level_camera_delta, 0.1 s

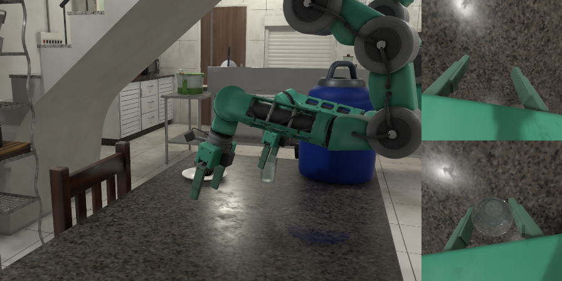R 203 402 1473, -26 95 17, 55 0 83, 67. L -13 358 1054, -26 95 16, 53 0 85, 88. Base. Camera 1283, 0 21 98, 100 -1 0

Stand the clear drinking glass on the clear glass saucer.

R502486458500487500491 L500500500 B500500500
